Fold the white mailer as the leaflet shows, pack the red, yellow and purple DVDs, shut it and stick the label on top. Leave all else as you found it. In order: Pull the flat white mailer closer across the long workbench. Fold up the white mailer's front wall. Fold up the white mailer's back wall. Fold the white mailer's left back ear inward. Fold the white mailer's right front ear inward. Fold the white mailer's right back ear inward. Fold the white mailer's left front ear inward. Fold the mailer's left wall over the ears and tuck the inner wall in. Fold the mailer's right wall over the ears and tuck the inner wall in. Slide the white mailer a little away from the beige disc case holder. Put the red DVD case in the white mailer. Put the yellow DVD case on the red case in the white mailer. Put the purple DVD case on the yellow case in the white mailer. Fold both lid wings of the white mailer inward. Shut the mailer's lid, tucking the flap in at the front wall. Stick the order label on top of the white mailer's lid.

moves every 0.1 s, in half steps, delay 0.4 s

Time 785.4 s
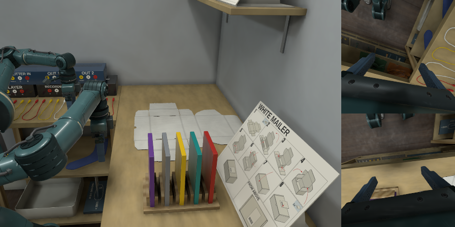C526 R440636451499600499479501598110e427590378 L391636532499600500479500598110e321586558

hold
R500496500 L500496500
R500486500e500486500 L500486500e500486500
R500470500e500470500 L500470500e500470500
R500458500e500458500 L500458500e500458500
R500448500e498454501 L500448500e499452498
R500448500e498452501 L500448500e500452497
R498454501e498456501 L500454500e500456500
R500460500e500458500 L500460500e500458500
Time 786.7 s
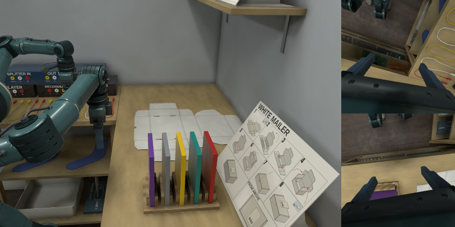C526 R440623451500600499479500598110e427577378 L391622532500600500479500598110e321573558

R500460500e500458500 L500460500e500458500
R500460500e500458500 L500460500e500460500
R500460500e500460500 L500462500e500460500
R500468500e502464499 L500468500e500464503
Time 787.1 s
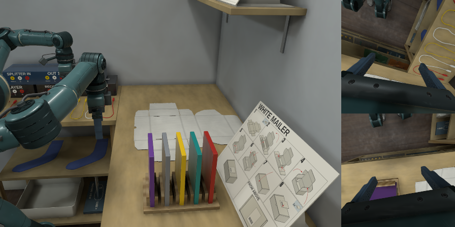C526 R440615451499600499479500598110e427569378 L391615532500600500479500598110e321564558

R500482500e503474498 L500482500e500474503
Le501490502
hold
hold
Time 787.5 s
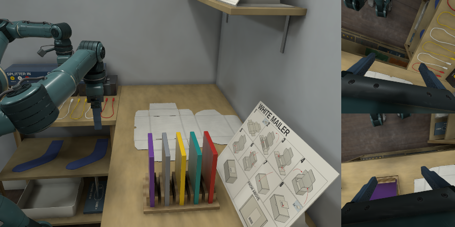C526 R440606451500600499479500598110e427560378 L391605532499600500479500598110e321556558

hold
hold
B501501500
B504504500
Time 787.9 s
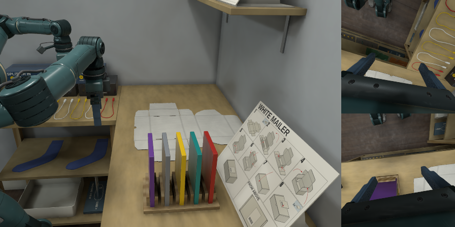C526 R440604451499600499479501598110e427557378 L391603532499600500479500598110e321553558

B509510500
B514515500
B519520499
B522524499
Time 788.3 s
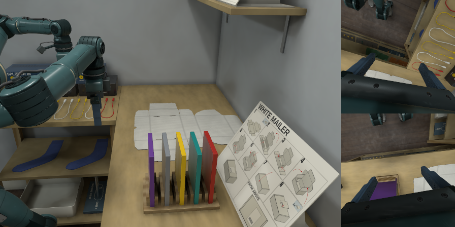C526 R440604451499600499479500598110e427557378 L391603532499600500479500598110e321553558

B526528499
B529532499
B532535499
B534537499
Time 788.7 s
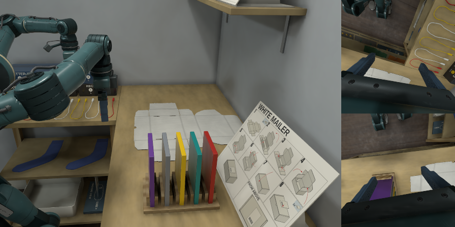C526 R444604459500600499479500598110e431557385 L396603540499600500480500598110e325553565

B535538499
B535538499
B535538499
B535537499
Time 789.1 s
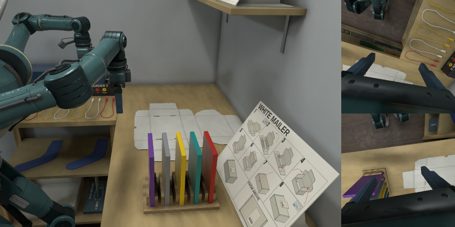C526 R453604473500600499480500598110e440557399 L404603554499600500480500598110e334553580

B534536499
B532534499
B529531500
B525528500
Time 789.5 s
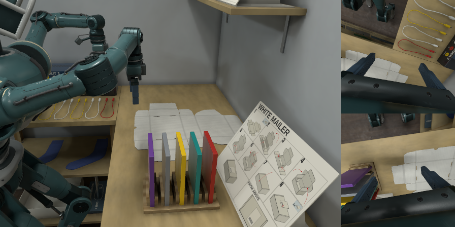C526 R465604493499600499480501598110e451557418 L417603574499600500480500598110e346553598

B521524499
B517519499
B513514500
B509509500
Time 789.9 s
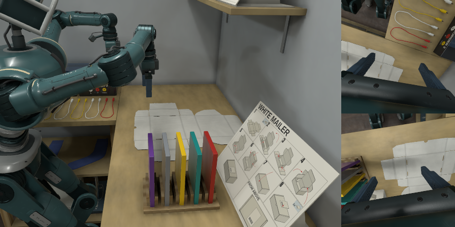C526 R475604509499600499480501598110e461557434 L427603591499600500480500598110e356553615

hold
hold
hold
hold
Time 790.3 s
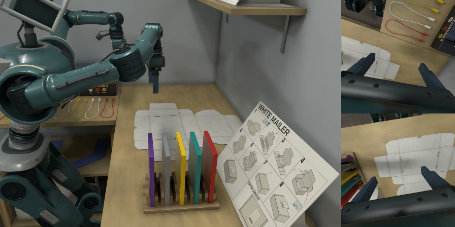C526 R480604517499600499480501598110e467557444 L432603599499600500480500598110e362553625

hold
R511514494500524500460 L500500500500500500460
R522528489500546500460 L500500500500500500460
R528538487500558500460 L500500500500500500460
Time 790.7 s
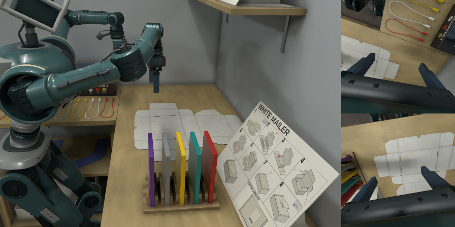C526 R481603518500600499480500598110e467557445 L433603599499600500480500598110e363553626

R528538487500558500460 L500500500500500500460
R528536487500558500460 L500500500500500500460
R526534485500558500460 L500500500500500500460
R526536485502558499460 L500500500500500500460
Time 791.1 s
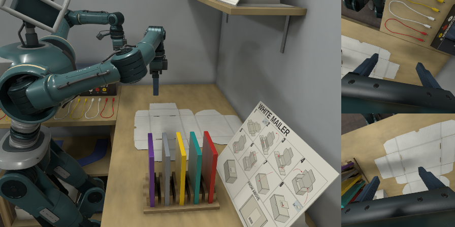C526 R483606517499600499496501600098e468558444 L433603599499600500480500598095e363553626

R528536487502558499460 L500500500500500500460
R528536487500558500460 L500500500500500500460
R528536487500558500460 L500500500500500500460
R526536485500556500465e502508496
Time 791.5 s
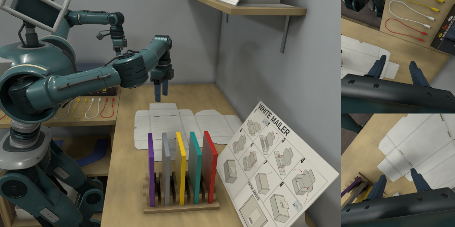C526 R488614514499600499537501593062e469561442 L433603599499600500480500598059e363553626

R526536485500556500500
R526534488502558499500
R526536488500558500500
R528536487500558500500
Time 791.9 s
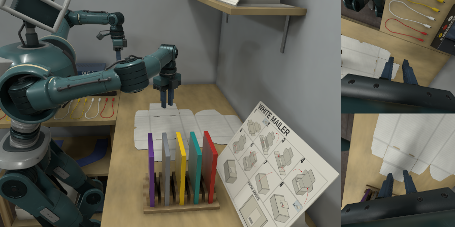C526 R495623511500600500575501566021e470564441 L433603599499600500480500598018e363553626

R525534487500554500500
R516522491502534499500
hold
hold
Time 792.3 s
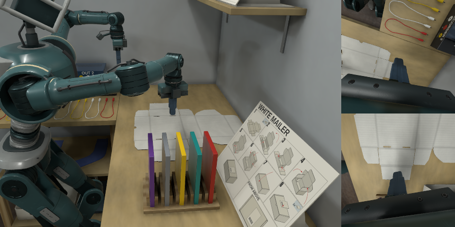C526 R500630508499600500595501530000e470567440 L433603599499600500480500598000e363553626

hold
hold
L501500502
L501502504499498498500
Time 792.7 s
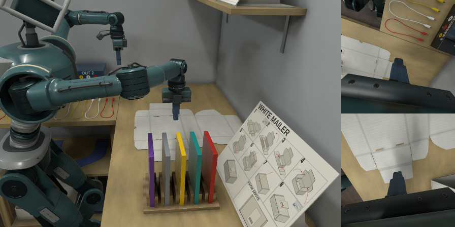C526 R503634507500600500600500510000e470569439 L433603599499600500480500598000e363553626

L502504509496496498500
L503506510493494498500e491512504
L504508515492492496500e487512502
L506510518491490494500e485518504
L505514521489488496500e486528508
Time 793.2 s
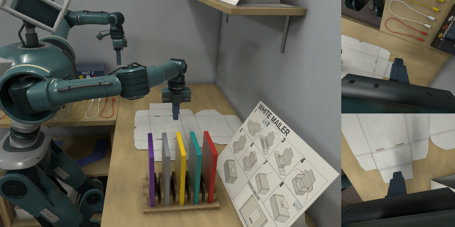C526 R503634507500600500599500510000e470569439 L433603600500600499480501598000e363553626

L509516523486488495500e487534510
L511520522485488494500e487540510
L514526522484488492500e487544510
L517530520482488493500
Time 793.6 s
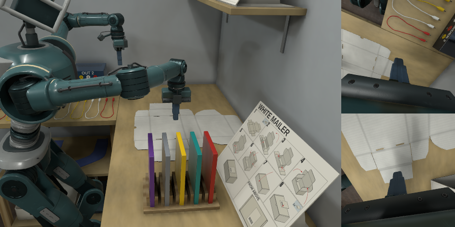C526 R503634507500600500599500510000e470569439 L434605603503600493474507596000e360557627

L520536517481490494500e497550510
L524540512480490493500e506554508
L531542505480492493500e512558509
L536544498481494494500e520556507
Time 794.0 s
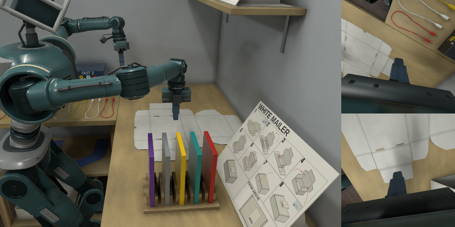C526 R503634507500600500599500510000e470569439 L436610608509598483466520592000e358565629

L541548492484498495500e528556507
L545550487485500496500e536556505
L551548477486502498500e545548504
L556546471489506498500e551532502
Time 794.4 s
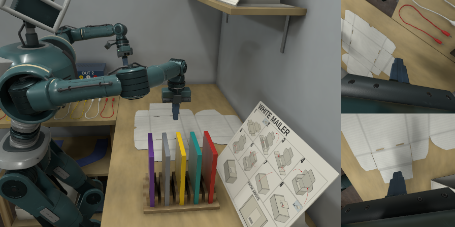C526 R503634507500600500599500510000e470569439 L442618610515594469462534586000e359576631

L559542466493508498500e559528499
L560540463496510498500e562520496
L559538462499510498500e570514493
L557530463504512499500e568502492
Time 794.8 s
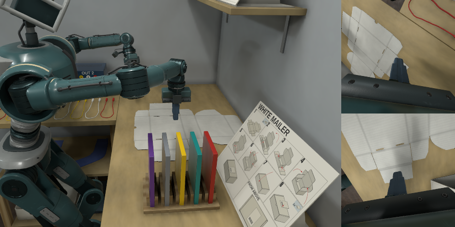C526 R503634507500600500599500510000e470569439 L452629606517590459463544582000e366587632

L557526466509512498500e569496489
L556520471512512499500e568484487
L552516476514512499500e568478484
L548510484519512499500e562468484
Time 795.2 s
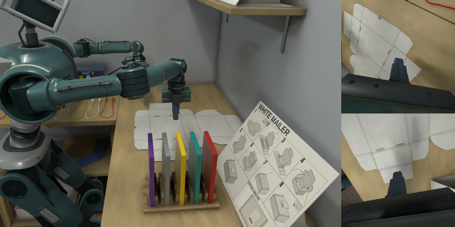C526 R503634507500600500599500510000e470569439 L464637598514588456470547583000e380592631

L546506491520512497500e559466482
L544500499522510496500e551462482
Re500498500 L540496507523508498500e546458481
L537492513523508498500e542458479
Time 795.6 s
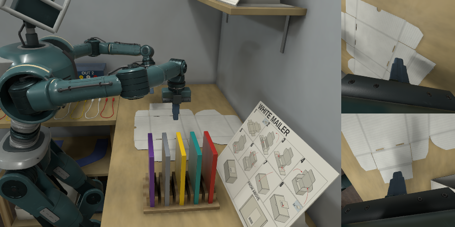C526 R503634507500600500599500510000e470569439 L476641593511592463478539590000e394589629

L533488518523506498500e535454479
L530484520522506496500e529460481
L527480523521504495500e522462483
L523482521519502496500e516468485
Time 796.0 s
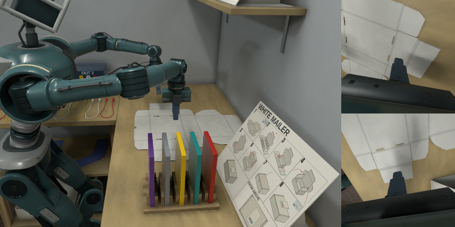C526 R503634507500600500599500510000e470569439 L485640593510597477485524596000e405581625

L518484521515502496500e510468487
L513486518513502498500e507474490
L511488514510500497500e507484492
L509492508506500498500e502492496
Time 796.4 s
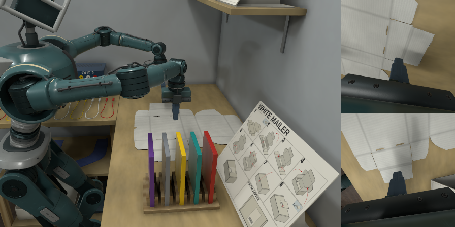C526 R503634507500600500599500510000e470569440 L490637597512599491489511599000e411573621

L504496505
hold
hold
R522532493 L522532503500500497500
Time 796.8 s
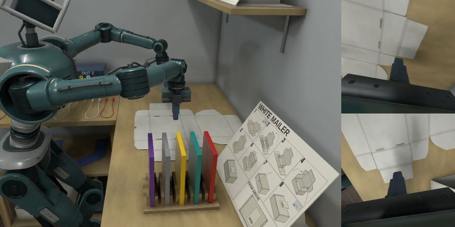C526 R503634507500600500599500510000e470569440 L493634601514599501490500600000e413568619

R542566486500502500500 L545566507501500492500
R552586484498502501500 L557588510502500489500
R552584484 L556584511502500489500
R550580483 L553580511502502489500e539542471
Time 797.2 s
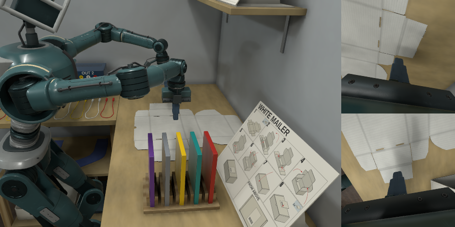C526 R503634507500600500599500510000e470569439 L494634602514599501490500600000e413567618

R550580483 L554580510502502489500
R544574485 L548574507500500490500
R532564489500502497500 L535564507501500492500
R515550494 L519550506
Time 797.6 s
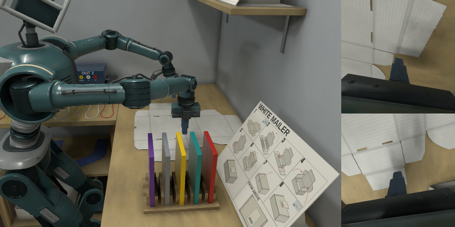C526 R514651504499600500600501509000e471578443 L505651604521598502490500600000e421576614

R506536498 L508536501
R503520500500500500500 L503528500
hold
hold
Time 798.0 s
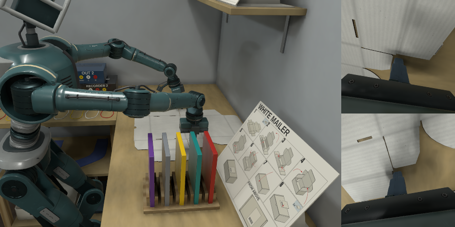C526 R521666501500600500600500509000e471589449 L514665605527596503491500600000e428585608

R489508498 L492516496
R472504493500502500500 L481504491498504501500
R446502485500506503500 L468502484498506501500
R426502478500510503500e502474439 L458502477498508501500e475480526
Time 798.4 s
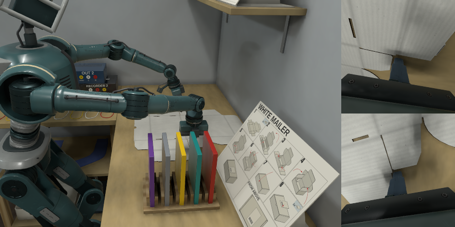C526 R521667501500600500600500509000e471591450 L514666605528596503491499600000e429587607

R422502476500510503500 L457502475500510503500
R426502478500510500500 L461502477500510503500
R426502478500510500500 L461502477498510501500
R425502479500510503500 L459500478498510501500
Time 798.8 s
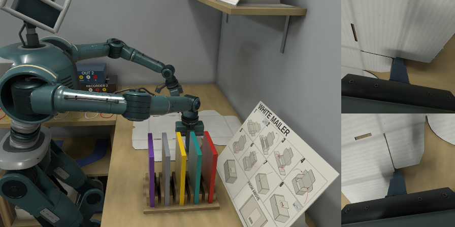C526 R515667499500600500600500506000e471589444 L510666603528596502494500600000e426585610

R425502479500510503500 L459500475498510501500
R429502481501510502500 L462500476500510500500
R437502482500508500500 L467500479500508500500
R449504485498506501500 L474500485498506501500
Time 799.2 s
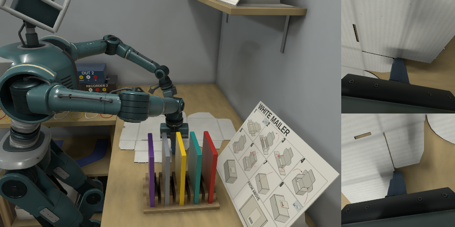C526 R502667495501600500600499499000e471584432 L503666599528596500500499600000e421582615

R462504489498504501500 L482500489498506501500
R471500491500504503500e498500491 L487498492e497490502
R486482495e497484492 L498480494501502502500e498490501
R500462503500500500540 L504462489501500502540e505482496
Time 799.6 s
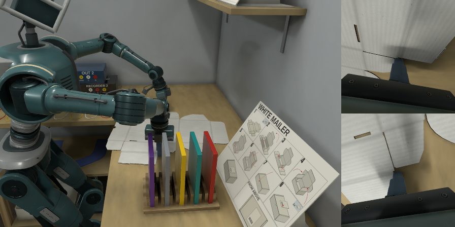C526 R486667490501600500600499492000e469582423 L495666594528596498508500600000e416581618

R478466524499500496540 L488468457501500512540e519480486
R442484543498500491540 L463488420502500523540e539480471
R422500553499500488540 L451502400504502532540e549488461
R420500557499500488540 L449502398504500532540e553486454
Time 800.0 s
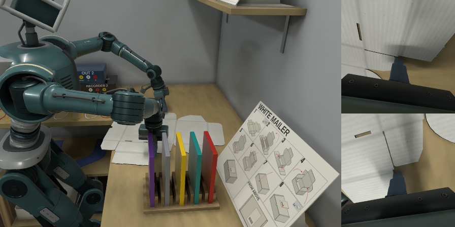C526 R481666488500600500599500490000e469580421 L493664593527596497510500600000e414579619

R420502557500500490540 L449500398504500532540
R420500557500500490540 L450502403503500530540
R419498555500500490540 L460512423501500524537
R417500556499500488540 L472526446500500517500
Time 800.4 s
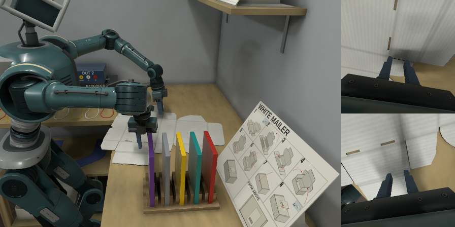C526 R472662495505600499599495490030e470576427 L487660579514599499510500600029e420575615

R419500555499500488538 L487538475
R419500555500500490500 L496544491
R419498555500500490500 L500530500500500500500
R425500553498500491500
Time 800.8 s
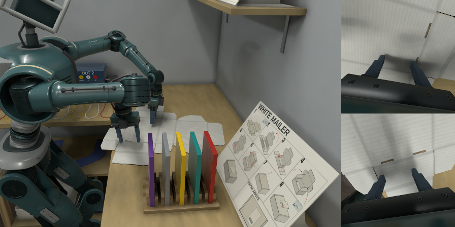C526 R455662507513599499599487490066e471577443 L478661560493600501510500599065e430575605

R455502533498500494500 L498528501
R485502514
hold
hold
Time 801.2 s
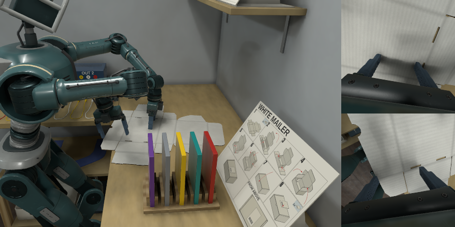C526 R438661518522598498597478490102e469579464 L476665556490600502510499600084e433578602

hold
hold
R506500501
R507500500
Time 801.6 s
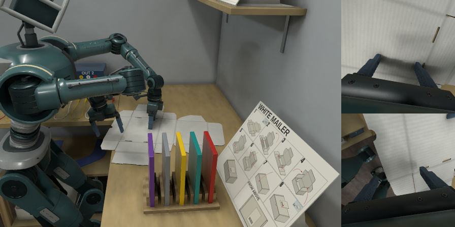C526 R431661522525597497596475491104e466581472 L476665556490600502510499600084e433578602

hold
hold
hold
R512520506499500486500
R523538508497502470500
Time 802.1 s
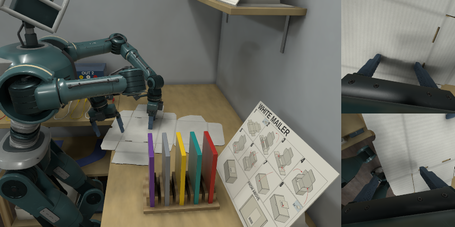C526 R432661522524597497596475491104e466581472 L476665556490600502510499600084e433578602

R534546505494502462500e475526553 Le503514498
R540536500497500465500e481534534
R528506497e496518505
R512474499499500498489
R506458501501500514500
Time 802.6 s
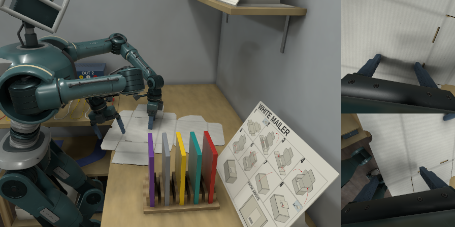C526 R433664523531595497595469491104e464582477 L476665556490600502510499600084e433578602

R508460501502500523473
R516468501503500528500
R518478501503502528475
R518488501505502526500 L497528502
